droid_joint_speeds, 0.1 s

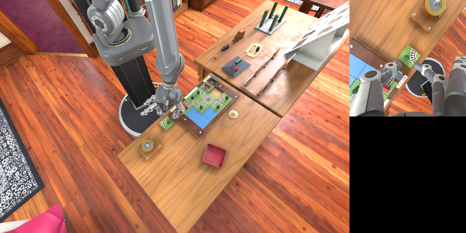R joints -44 31 -29 132 -12 19 149, 475 44 69, 15 -25 -96, -64 -77 10, 30, tips 0 -28 176, 30 120 162, 0 25 178, -30 124 157. Torso joints 756. Base. Camera 835 -41 753, -43 14 -89, 47 88 -9

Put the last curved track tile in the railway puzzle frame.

[0.00, 0.00, 0.00, 0.00, 0.00, 0.00, 0.00, 0.80, 0.000, 0.000, 0.000, 0.000, -0.016, 0.013, 0.000, 0.000, 0.000, 0.000, 0.000, 0.000, 0.000, 0.000, 0.000, 0.00]
